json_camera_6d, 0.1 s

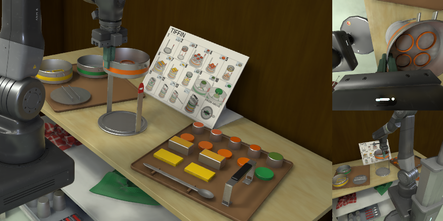R -190 -153 1448, -10 89 45, 72 -25 65, 5. Base. Camera 1552, 10 -88 -46
{"arm": {"position": [-0.190, -0.153, 1.448], "rotation": [-0.691, -0.388, 0.610, 0.717, -0.253, 0.650], "gripper": 0.005}, "base": [0.000, 0.000, 0.000]}

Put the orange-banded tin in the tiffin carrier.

{"arm": {"position": [-0.191, -0.148, 1.452], "rotation": [-0.685, -0.387, 0.617, 0.723, -0.257, 0.641], "gripper": 0.000}, "base": [0.000, 0.000, 0.000]}
